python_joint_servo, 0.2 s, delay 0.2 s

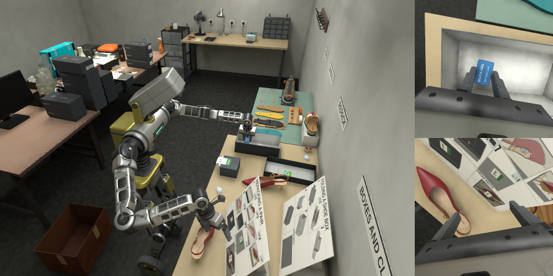R joints 49 57 -42 100 -120 87 -40, 510 -338 189, 34 -1 -94, 88 -34 33, 110. L joints 47 46 -37 58 -138 88 84, 510 511 76, 2 26 -97, 100 -8 0, 35. Torso joints 470. Base. Camera 654 -935 1141, -24 77 -59, 96 28 -1
right.servo_j([0.847, 1.003, -0.734, 1.748, -2.094, 1.519, -0.699])
right.gripper.move(0.110)
left.servo_j([0.824, 0.810, -0.648, 1.004, -2.415, 1.530, 1.460])
left.gripper.move(0.035)
torso.move(0.470)
base.move(0.000, 0.000, 0.000)

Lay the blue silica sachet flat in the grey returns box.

left.servo_j([0.796, 0.748, -0.672, 0.873, -2.436, 1.398, 1.442])
left.gripper.move(0.032)
